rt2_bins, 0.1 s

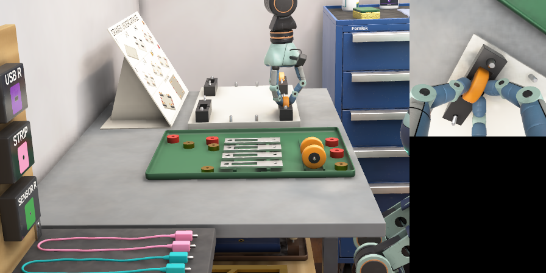R 353 97 824, -3 0 -100, 99 12 -3, 17, tips 0 -18 146, 12 10 145, -12 10 145. Base. Camera 208 1843 1238, 19 -94 -28, -98 -19 -4

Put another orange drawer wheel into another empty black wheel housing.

0 128 128 128 128 128 128 251 128 123 130 131 131 129 125 131 129 128 128 128
